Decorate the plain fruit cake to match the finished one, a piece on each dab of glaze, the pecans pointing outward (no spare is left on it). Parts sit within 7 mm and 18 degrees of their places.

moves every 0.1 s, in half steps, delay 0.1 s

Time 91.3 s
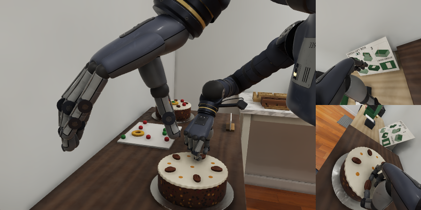C515 R536591431500600500446500416015t517526606i517567608m506544566r490541560l478541554e586548522 L491527322500600500599500514096t515512623i521394624m504394625r487393622l472396602e571502270

Rt500500501i500499500
R500502500t500498500i500501500
R500500500t500496500i500503499
R500496500t500495501i500504499
R498488501t499496500i499504500
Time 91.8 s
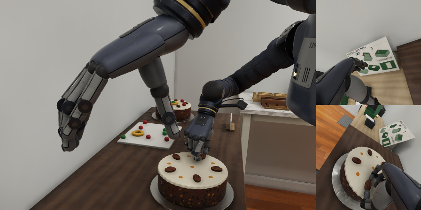C515 R536591431500600500446500416019t517523606i517570608m506544566r490541560l478541554e585548522 L491527322500600500599500514096t515512623i521394624m504394625r487393622l472396602e571502270

R499476505500498500500i499503500m500499504r500500502l500500502
R498466508500496500500m500499505r500499505l500500503
R495456519500496500500i500501500m500500506
R490450534500494500500m500500504r500499503
R485460550r500500502l500500501
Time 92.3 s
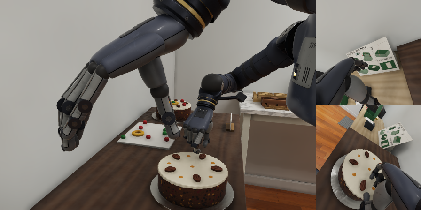C515 R535584433500600500447500415024t516520606i516573608m506543571r490540564l478541557e584544524 L491527322500600500599500514096t515512623i521394624m504394625r487393622l472396602e571502270

R484474556500496500500
R490488538m500500501l500500501
Rr500500501
Rl501499501
hold
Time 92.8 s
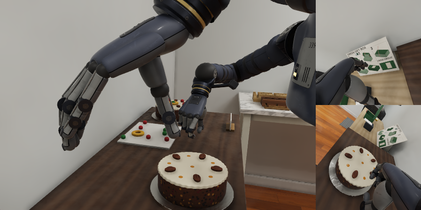C515 R533577444500600500450500413024t516520606i516574608m506543574r490540566l478541558e588536530 L491527322500600500599500514096t515512623i521394624m504394625r487393622l472396602e571502270

hold
Rt501499504i499503505l500499501
Rt502491513i498513514
Rt501479517i499524516
Rt499472512i500526509
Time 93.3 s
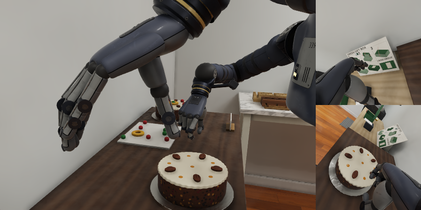C515 R533577443500600500450500413029t517518611i515579615m506543574r490540566l478539559e588536530 L491527322500600500599500514096t515512623i521394624m504394625r487393622l472396602e571502270

Rt499477504l501500500
Rt498488499i500507499
Ri500502500
hold
hold
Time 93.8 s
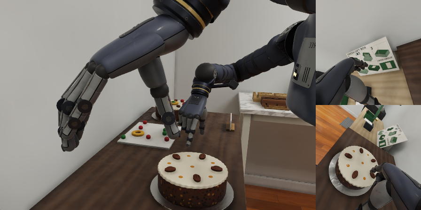C515 R533577443500600500450500413071t515489623i515606624m506543574r490540566l479539559e588536530 L491527322500600500599500514096t515512623i521394624m504394625r487393622l472396602e571502270

R496496516t500508502i500497501
R489492537t500518502i500490502
R482494561i500488501
R476502579t500512500i500490500
R472508592t500510500
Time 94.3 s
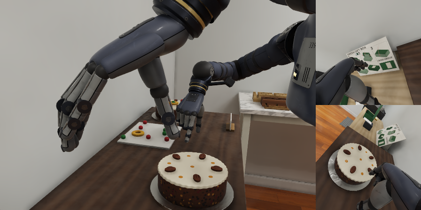C515 R530576453500600501450500413048t515505625i515592627m506543574r490540566l479539559e593531535 L491527322500600500599500514096t515512623i521394624m504394625r487393622l472396602e571502270

R470512600t500512500i500493499
R468514604t500512500i500490500
R470516603t500510500i500489500
R471520605t500508500i500488500e517480509
R471522605t500503500i500488500
